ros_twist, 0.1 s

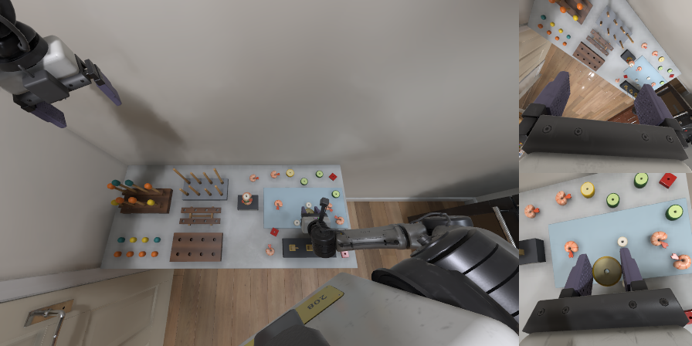R 218 -268 159, 58 -33 -74, -50 -87 0, 41. L 593 134 636, 0 0 -100, 0 -100 0, 94. Base. Head -30 69. Camera 208 -28 925, 31 -18 -93, -50 -86 0

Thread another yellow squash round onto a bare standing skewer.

right_twist: {linear: {x: -0.189, y: 0.079, z: 0.085}, angular: {x: 0.00, y: 0.00, z: 0.00}}
right_gripper: {position: 0.039}
left_twist: {linear: {x: 0.000, y: 0.000, z: 0.000}, angular: {x: 0.00, y: 0.00, z: 0.00}}
left_gripper: {position: 0.094}
cmd_vel: {linear: {x: 0.000, y: 0.000}, angular: {z: 0.00}}
head: {pan: 0.00, tilt: 0.00}
